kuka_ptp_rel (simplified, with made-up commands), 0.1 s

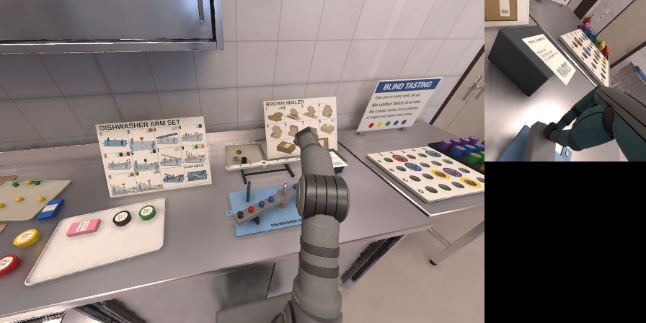R joints 18 33 -7 71 -34 65 80, 514 -290 75, 1 -1 -100, -3 -100 1, 0, tips 13 31 105, 14 47 106, 5 37 62. Torso joints 464. Base. Camera 23 142 566, 78 -16 -61, -20 -98 0

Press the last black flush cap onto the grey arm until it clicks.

PTP_REL {A1 0.03, A2 -0.01, A3 -0.01, A4 0.05, A5 0.00, A6 -0.06, A7 -0.01}
GRIP(0.5)
